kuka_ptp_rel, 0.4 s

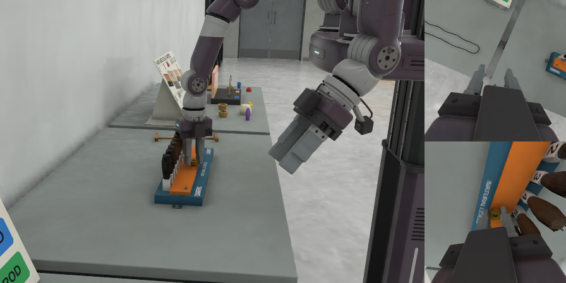R joints -25 79 11 69 1 21 -95, 462 0 50, -1 0 -100, 87 50 0, 26. L joints 77 43 18 126 -56 -42 -8, 254 485 234, 60 15 -78, 26 -97 1, 46. Torso joints 895. Base. Camera 327 1192 474, 7 -95 -29, -100 -8 3

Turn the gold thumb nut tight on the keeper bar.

R: PTP_REL {A1 -0.11, A2 -0.17, A3 0.63, A4 -0.69, A5 -0.48, A6 0.23, A7 46.26}
R: GRIP(15.0)
L: PTP_REL {A1 -0.08, A2 0.02, A3 0.00, A4 -0.04, A5 0.06, A6 0.02, A7 0.03}
